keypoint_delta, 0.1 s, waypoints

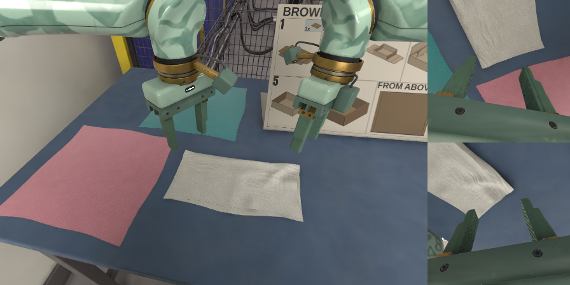R 178 278 299, -8 99 -15, 71 16 68, 59. L -51 274 304, 3 100 -4, -72 -1 -69, 60. Base. Head 12 44. Camera 376, 0 70 72, 100 0 0

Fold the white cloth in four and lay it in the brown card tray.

R491500498490502515514498485 L504500472491504531513496501 B500500500 E498500
